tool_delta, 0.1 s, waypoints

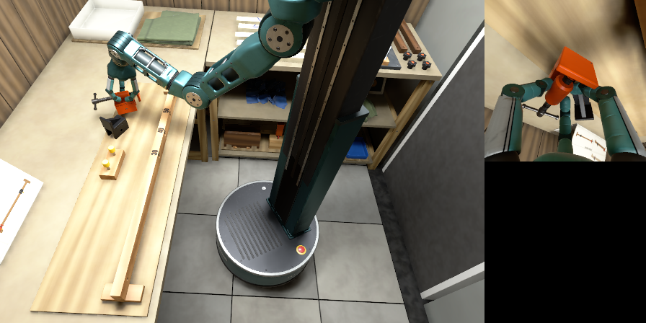R -400 739 845, -20 97 -14, 31 -7 -95, 25, tips 0 -31 153, 13 8 149, -14 8 150. Base. Camera 843, 4 79 61, 100 -5 0

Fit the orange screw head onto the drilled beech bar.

R506500492500499500486t500529486i490488493m509489494 B499500501
